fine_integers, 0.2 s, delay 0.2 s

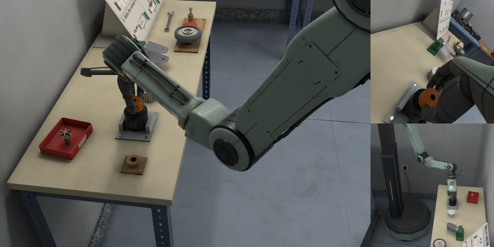R 523 -433 932, 0 0 -100, 3 -100 0, 38, tips 19 26 148, 31 83 150, 8 84 149, -13 52 68. Camera 253 468 1657, 10 -74 -66, -99 -11 -3
52340,-43328,93241,-31395,-437,-60,3804,1946,2631,14814,3101,8323,14956,798,8366,14933,-1343,5216,6764

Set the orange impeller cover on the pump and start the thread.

52330,-43339,93228,-30095,8996,-35,2297,2111,4933,14221,2917,7038,14647,773,7163,14531,-1342,5225,6766
